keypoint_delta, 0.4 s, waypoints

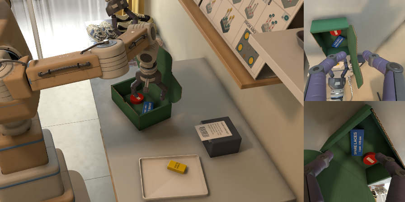R 12 909 1105, 4 98 21, -99 0 15, 81, tips 0 -49 146, 0 48 147. L -68 779 1335, 45 84 -31, 79 -20 58, 30, tips 0 24 146, 0 -23 147. Base. Camera 1873, 2 65 76, 100 -2 0

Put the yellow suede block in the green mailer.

R540493361507500476509499518t500500500i500500500 L500500498501500501501500501t500500500i500500501 B500500500
